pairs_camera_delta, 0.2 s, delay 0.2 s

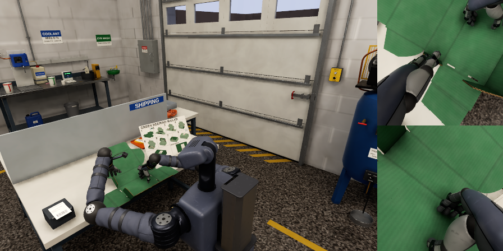R -296 366 1542, 1 92 38, -73 -25 63, 53, tips 14 14 124, 21 81 125, 4 84 125, -13 85 121, -28 87 109. L -433 335 1317, 13 99 10, 29 6 -96, 29, tips 56 -104 74, 27 -143 97, 5 -153 102, -17 -145 97, -40 -123 85. Base. Camera 1739, -2 -92 -38

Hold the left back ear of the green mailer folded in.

R: position x=+1 y=+10 z=+4 rotation rx=+0.0 ry=+0.3 rz=-0.5 grip=+5 thumb thumb_x=+0 thumb_y=-3 thumb_z=+1 index index_x=+0 index_y=+2 index_z=+0 middle middle_x=+0 middle_y=+0 middle_z=+0 ring ring_x=+0 ring_y=+1 ring_z=+0 | L: position x=-4 y=-4 z=+6 rotation rx=+4.5 ry=+14.6 rz=+7.4 grip=+1 thumb thumb_x=+0 thumb_y=+0 thumb_z=+0 index index_x=+1 index_y=+0 index_z=-1 middle middle_x=+0 middle_y=+0 middle_z=+0 ring ring_x=-1 ring_y=+1 ring_z=+0 little little_x=+0 little_y=+0 little_z=+0 | base forward=+0 left=+0 turn_left=+0.0
